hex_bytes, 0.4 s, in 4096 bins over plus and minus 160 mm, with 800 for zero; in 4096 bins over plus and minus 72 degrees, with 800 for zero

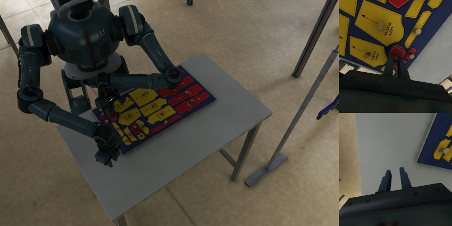R -238 1141 602, 1 100 0, 48 0 88, 24. L -276 1145 872, 0 100 0, -64 0 -77, 12. Base. Camera 1998, 0 80 60, 100 0 0

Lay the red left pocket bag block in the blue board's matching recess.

800800800800800800C937F68098CC800800800FFF800800800
